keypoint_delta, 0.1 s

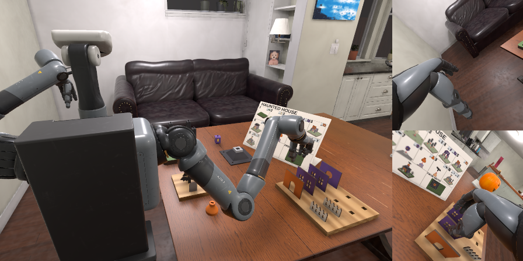R 448 492 812, 9 99 6, 83 -10 54, 44, tips 17 16 124, 26 77 124, 6 77 125, -13 40 67. L -584 301 970, 0 100 0, 31 0 -95, 96, tips 17 13 122, 29 -106 123, 6 -107 125, -18 -107 121. Base. Camera 673, 0 42 91, 100 -1 0

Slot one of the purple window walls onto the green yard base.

R532515491499500500513497494t500500500i500500500m500499500r500500499 L500500500 B500500500
